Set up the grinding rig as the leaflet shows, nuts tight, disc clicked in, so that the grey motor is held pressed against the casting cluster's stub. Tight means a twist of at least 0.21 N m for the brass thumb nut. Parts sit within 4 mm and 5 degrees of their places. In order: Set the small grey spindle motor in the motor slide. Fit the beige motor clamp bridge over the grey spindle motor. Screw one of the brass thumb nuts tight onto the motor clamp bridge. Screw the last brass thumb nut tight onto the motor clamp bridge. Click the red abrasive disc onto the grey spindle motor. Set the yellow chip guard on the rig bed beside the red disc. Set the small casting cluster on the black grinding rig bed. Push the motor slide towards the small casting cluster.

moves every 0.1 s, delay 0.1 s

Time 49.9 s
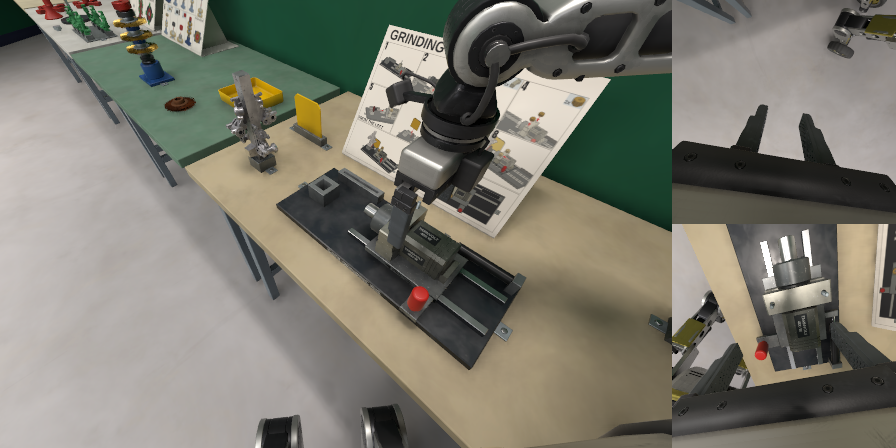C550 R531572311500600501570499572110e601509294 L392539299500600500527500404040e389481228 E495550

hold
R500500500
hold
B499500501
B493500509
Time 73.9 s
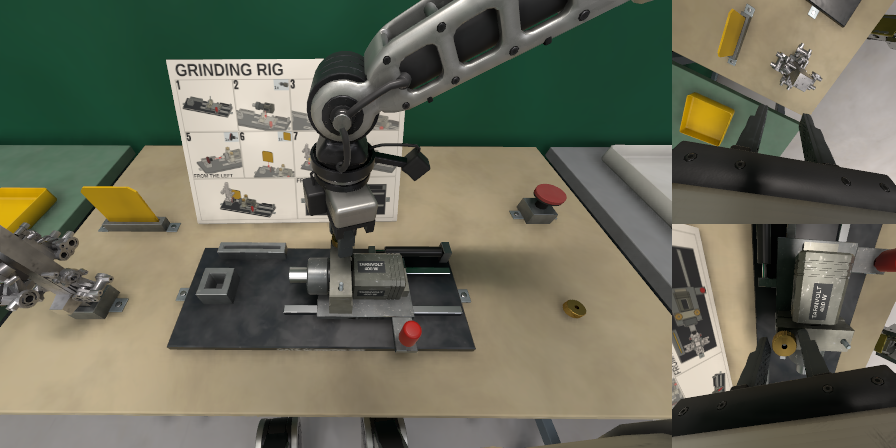C550 R503584310500600500528500404038e565493302 L392539299500600500527500404040e389481227 E495550

R501500499500500500500
R500500499500496500500
R500500500500475500500
R500500500500453500500
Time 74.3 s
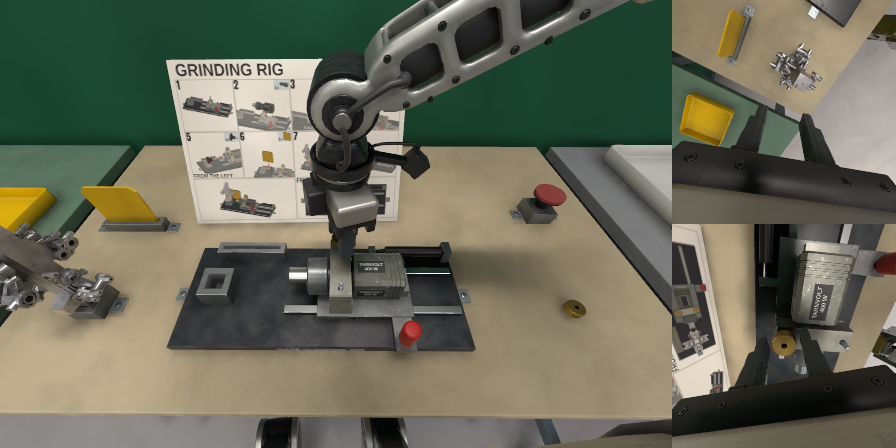C550 R503584310500600500535500406038e565493302 L392539299500600500527500404040e389481227 E495550

R501501500500443500500
R500501500500441500500
R500500500500441500500e505510504
R500500500500441500500
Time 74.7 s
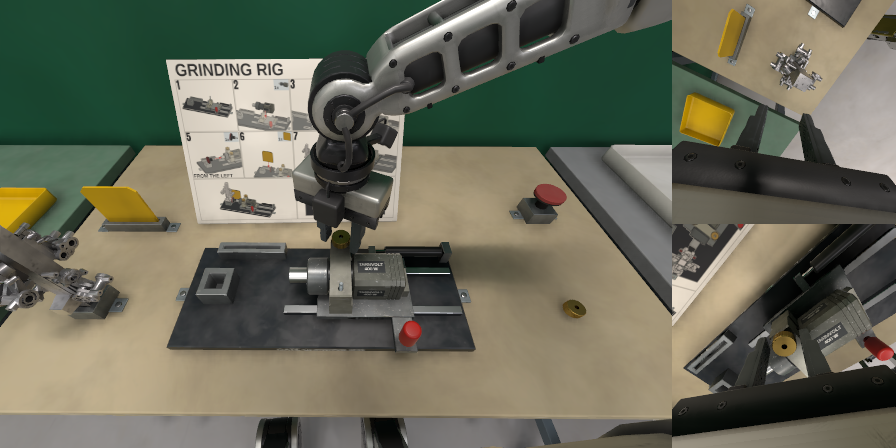C550 R503584310500600500594500465038e568499305 L392539299500600500527500404040e389481227 E495550

R500500500501441500500
R500500500500441500500
R500500500500441500500
R500500501500441500500e504507502
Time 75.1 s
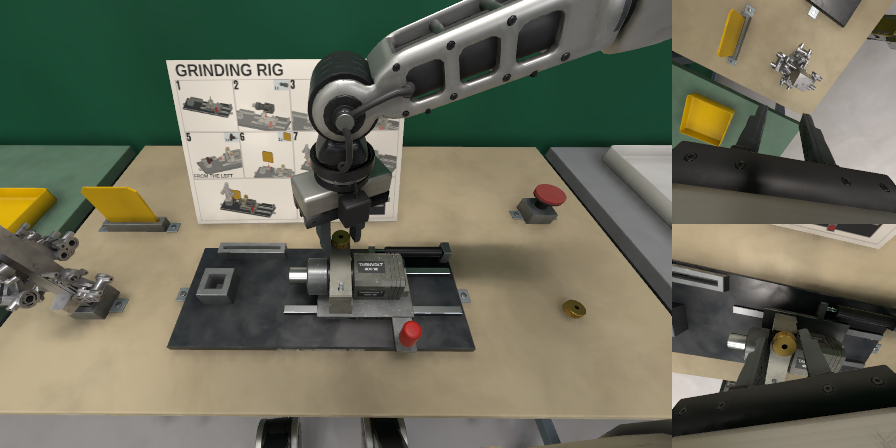C550 R503584310501600500586500551038e570504306 L392539299500600500527500404040e389481227 E495550

R500500500500441500500
R500500500500441500500
R500500500500441501500
R500500500500441500500e503506501
